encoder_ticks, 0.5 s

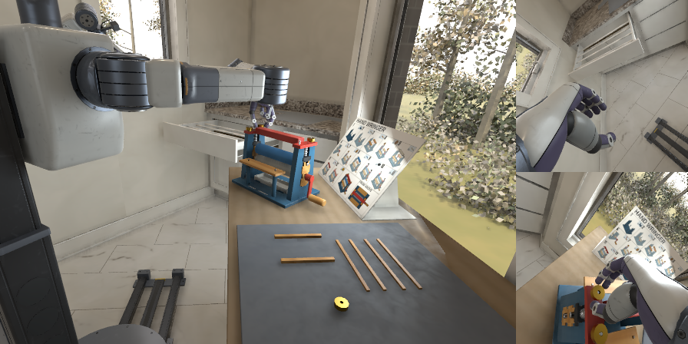R joints 90 32 -85 84 52 -100 94, 664 -217 1061, 0 -2 -100, 69 -73 1, 29, tips 15 25 124, 24 69 125, 6 69 125, -10 41 58, -22 40 53. L joints 92 73 -56 119 77 -101 51, 471 350 1219, 0 0 -100, -98 -20 0, 42, tips 15 -18 125, 21 -75 125, 4 -76 125, -12 -76 122, -27 -78 109. Torso joints 727. Base. Camera -301 -707 1258, 83 43 -35, 47 -88 4
3070,2408,1079,3000,2634,912,3112,29,15,25,124,24,69,125,6,69,125,-10,41,58,-22,40,53,3099,2877,1415,3402,2926,902,2630,42,15,-18,125,21,-75,125,4,-76,125,-12,-76,122,-27,-78,109,727,0,0,2048

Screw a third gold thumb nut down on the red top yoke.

3070,2426,1079,3044,2645,915,3131,31,15,24,124,24,70,125,6,70,125,-10,41,63,-21,39,59,3098,2879,1415,3408,2926,902,2634,42,16,-18,124,21,-75,126,4,-76,125,-12,-76,122,-27,-78,109,729,0,0,2048
